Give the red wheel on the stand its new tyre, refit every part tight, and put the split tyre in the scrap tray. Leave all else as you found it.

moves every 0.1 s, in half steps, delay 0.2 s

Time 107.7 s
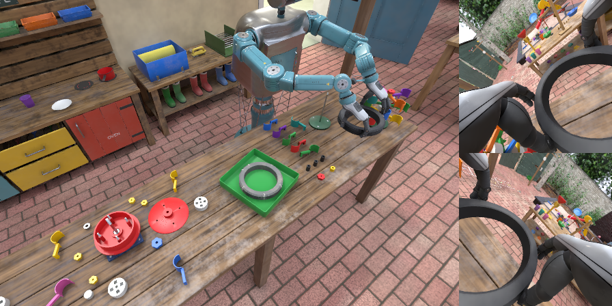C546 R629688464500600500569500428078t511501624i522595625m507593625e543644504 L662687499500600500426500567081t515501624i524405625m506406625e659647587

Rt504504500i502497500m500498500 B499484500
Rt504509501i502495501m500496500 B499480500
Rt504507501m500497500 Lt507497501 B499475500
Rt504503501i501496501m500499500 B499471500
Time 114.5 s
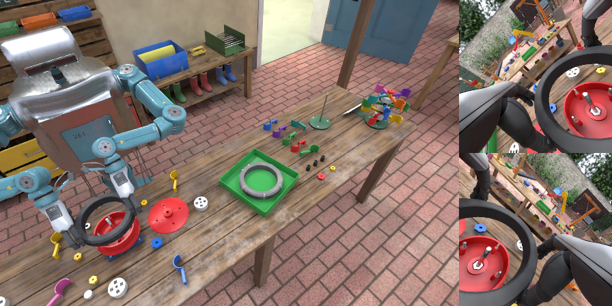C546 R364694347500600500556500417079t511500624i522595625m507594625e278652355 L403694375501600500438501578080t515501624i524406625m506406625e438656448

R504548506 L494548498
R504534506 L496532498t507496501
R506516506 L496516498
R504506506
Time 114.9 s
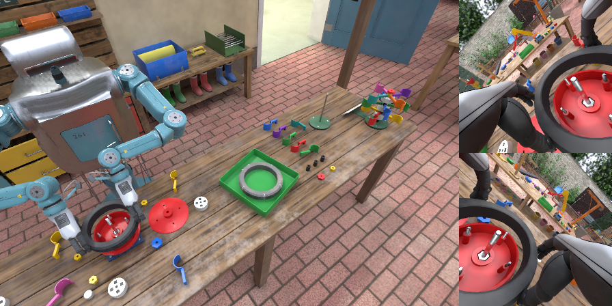C546 R364705347499600500556500417079t511500624i522595625m507594625e277657356 L402705376501600500438500578080t515501625i524406625m506406625e437662449

R504500506
L494498498
Lt508496500
hold
Li501502501
R504500506 L494498498
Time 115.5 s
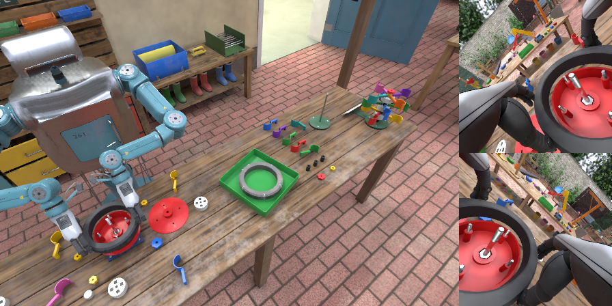C546 R364706347499600500556500417079t511500624i522596625m507594625e277657357 L402706376501600500438500578080t515501624i524406625m506406625e437662449

R504502506 L492502498
R504504506 L492506498e498496496
R504508506 L494506498
R504510506 L496506498i501503500
R504510506 L494508498
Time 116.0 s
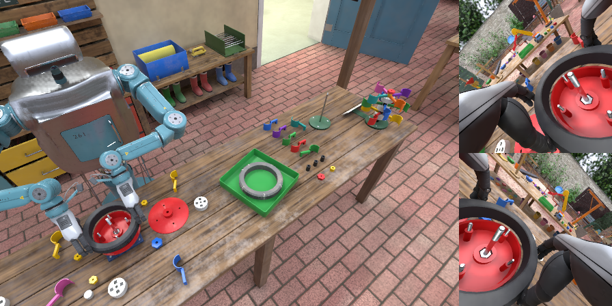C546 R363707347499600500556500417079t511500624i522596625m507594625e277658357 L402707376501600500438501578080t515501624i524406626m506406625e437662449

R504510506 L494510496
R506510506 L494510496t507495501
R506508506 L494508498
R506508506 L494508498
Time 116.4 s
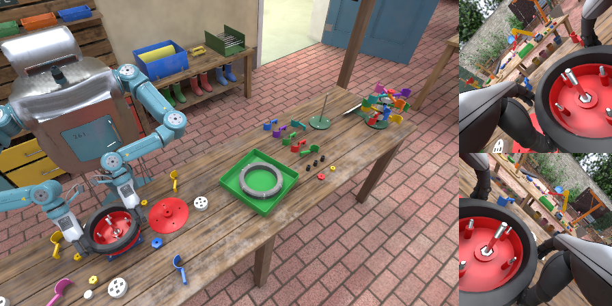C546 R363709347499600500556500417079t511500624i522596625m507594625e277659357 L402709376501600500438501578080t515501624i524406625m506406625e436663450

R504510506 L494508498
R504510506 L494508496
R504510506 L496508496
R506510506 L496508498
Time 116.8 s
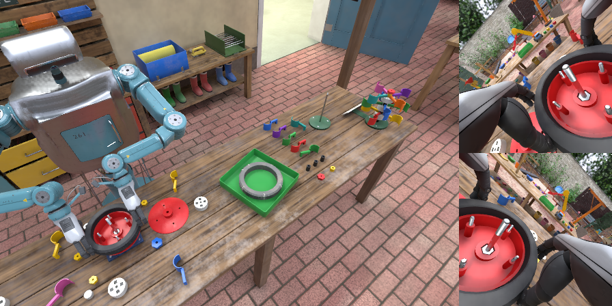C546 R363711347499600500556500417079t511500624i522596625m507594625e277660357 L402712376501600500438500578080t515501624i524406625m506406625e436664450

R506510506e504498498 L496508498i500502501
R506510506 L494508498
R504508504 L494510496i500502500
R504510506 L494510496
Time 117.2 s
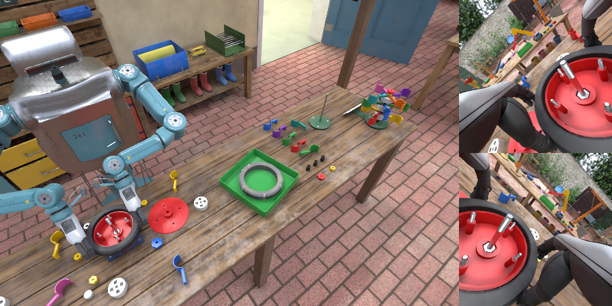C546 R363714347499600500556500417079t511500624i522596625m507594625e277660357 L402714376501600500438501578080t515501624i524406626m506406625e436665450

R504510506 L494508498
R506510506 L496508498
hold
hold
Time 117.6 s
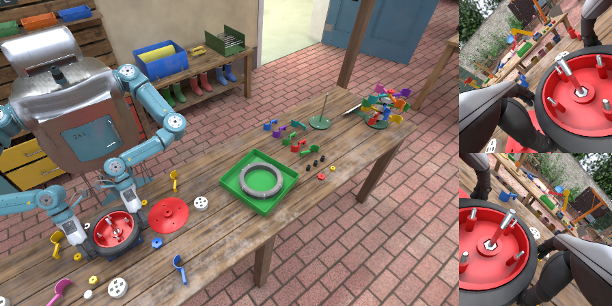C546 R363716347499600500556500417079t511500624i522596625m507594625e277661358 L402716376501600500438500579080t515501624i523406625m506406625e435667451

hold
R498500498 L502498498t507500501i501497501m500496500
R492500492t504498501i502500500m500502500 L510498501i501496501
R487500485t503496501i501502500m500504500 L514498503t506501501i501496500
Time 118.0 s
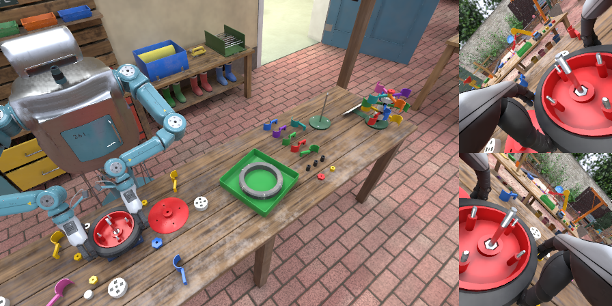C546 R363717347499600500556500417080t513500624i523595625m507594625e277661358 L403717376500600500438500579083t517502625i524404626m506404625e436667451

R485496483t501496500i500503500m500504500 L516496503i500499499
R491480487 L510484503t501501500
R494464494t500502500i500497500m500497500 L506468502t496502499
R492458496500492500500t500508500i500491500m500491500 L506466504500506500500t494502499
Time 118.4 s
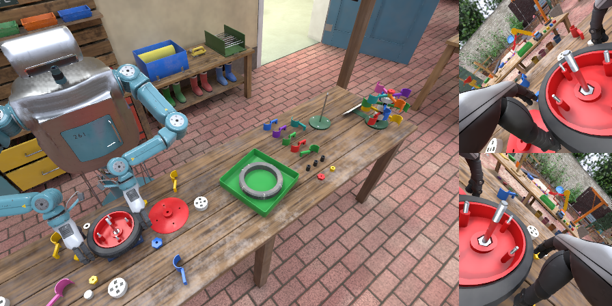C546 R361715344500600500557500418087t515496624i524598625m507598625e274660358 L405715376500600499438501578085t522502625i524402625m506402625e437666452

R486462495500484500500t500512500i500489500m500488500 L512474507500514500500t495500499i499504500m500503500e521478511
R481470491500474500500t500512500i500489500m500488500 L519490511502522500500t497494500i499509500m500508500
R475476488500466500500t500511500i500489500m500488500 L525504514502530500500t499488500i500513500m500512500
R471480486500462500500t500511500i500489500m500490500 L529512516500534500500t499488500i500512500m500512500
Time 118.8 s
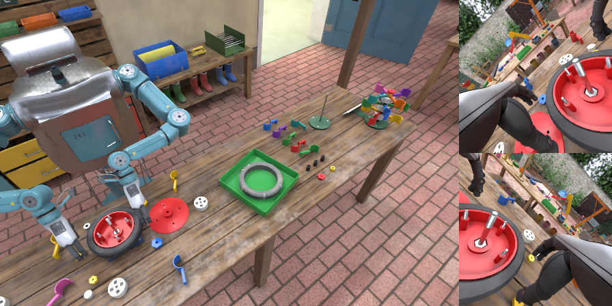C546 R358707343499600500565500424064t515507624i524587626m507586625e269655357 L407710378500600500445501584081t516502625i524406625m506405625e441662455

R469480486500462498500t500504500i500495500m500495500 L531514516500536500500t500490500i500506500m500505500
R469480486500462498500t500503500i500496500m500497500 L531514518500536502500t500497500i500504500m500505500
R469480486500462500500t500503500 L531514516500536502500t500497500
R469478486500462500500i500497500m500497500 L531514516500536500500i500502500m500502500
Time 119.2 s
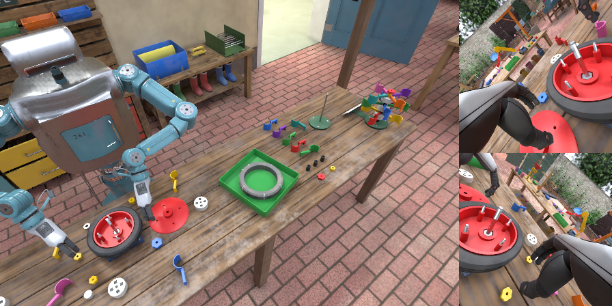C546 R352703340500600500584500445047t515515625i524577626m507577625e258650360 L414712381500600500469500595058t515490625i524417625m506416625e448661465

R469480486502462500500t501513498i500492499m500493498 L531514516500536500500t500487499i499507500m500506499e522480537
R469482486502464502500t500502500i500498500m500499500 L529512518500536500500t500499500i500501500m500501500
R473482486500466502500t500498500i500502500m500502500 L529512516500534500500i500498500
R479486491500472500500 L527514514500530500500
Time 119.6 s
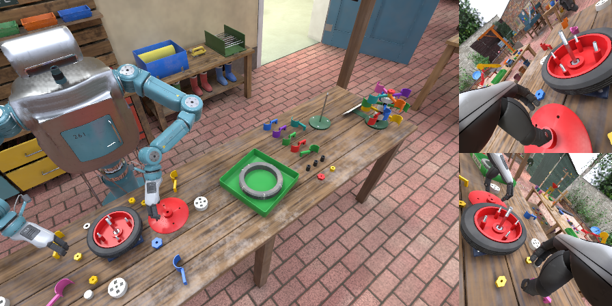C546 R345699337500600500595500470033t515524624i524571625m507572624e252646362 L420715385500600499495501600046t515483624i523422625m506421625e453657473

R484490493500480500500 L523512509500524502500
R492496498500490500500 L516516507500516500500m500499500
R498498500500496500500 L508518504500510500500
L502514504
